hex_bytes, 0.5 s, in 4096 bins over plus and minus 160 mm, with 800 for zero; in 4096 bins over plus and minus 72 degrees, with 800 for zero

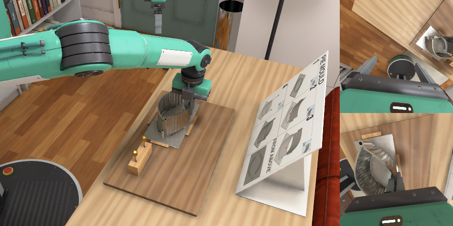R 86 757 831, 0 100 0, 94 0 -35, 4. L -24 589 1095, 0 100 0, 6 0 -100, 110. Camera 1637, 2 68 73, 100 -3 0

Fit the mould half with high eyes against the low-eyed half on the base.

8147A58338007FF80FFFC800800800800800800000
